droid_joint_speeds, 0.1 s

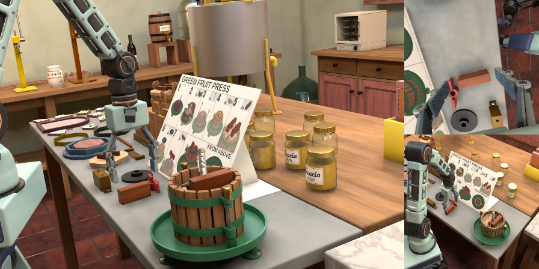R joints -50 21 -6 126 3 33 104, 300 266 86, 0 0 -100, -89 -46 0, 102. Torso joints 405. Base. Camera 426 -911 493, 5 96 -27, 99 -8 -9

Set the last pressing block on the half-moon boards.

[-0.12, 0.14, 0.03, -0.04, 0.01, -0.09, 0.15, 0.26, 0.000, 0.000, 0.000, 0.00]
